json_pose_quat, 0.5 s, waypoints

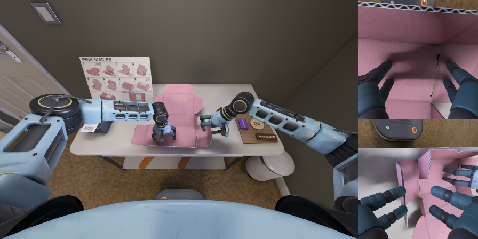R 428 -140 111, 2 42 -91, 4 91 42, 36, tips 19 -26 110, 19 26 111, -19 26 111, -19 -26 111. L 442 84 15, 1 0 -100, -1 100 0, 98, tips 18 58 131, 19 -56 131, -19 -56 131, -19 58 131. Base. Head 0 55. Camera 123 -1 636, 57 0 -82, 0 -100 0
{"right": {"position": [0.428, -0.140, 0.111], "rotation": [0.004, 0.022, 0.976, 0.216], "gripper": 0.036, "thumb": [0.019, -0.026, 0.110], "index": [0.019, 0.026, 0.111], "middle": [-0.019, 0.026, 0.111], "ring": [-0.019, -0.026, 0.111]}, "left": {"position": [0.442, 0.084, 0.015], "rotation": [0.003, -0.003, 1.000, -0.002], "gripper": 0.098, "thumb": [0.018, 0.058, 0.131], "index": [0.019, -0.056, 0.131], "middle": [-0.019, -0.056, 0.131], "ring": [-0.019, 0.058, 0.131]}, "base": [0.000, 0.000, 0.000], "head": [0.000, 0.962]}

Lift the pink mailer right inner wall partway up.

{"right": {"position": [0.432, -0.055, 0.123], "rotation": [0.007, 0.021, 0.971, 0.238], "gripper": 0.025, "thumb": [0.019, -0.021, 0.108], "index": [0.019, 0.019, 0.107], "middle": [-0.019, 0.020, 0.107], "ring": [-0.019, -0.019, 0.107]}, "left": {"position": [0.441, 0.084, 0.007], "rotation": [0.003, 0.000, 1.000, 0.001], "gripper": 0.096, "thumb": [0.018, 0.056, 0.132], "index": [0.019, -0.055, 0.132], "ring": [-0.019, 0.056, 0.132]}, "head": [-0.003, 0.961]}
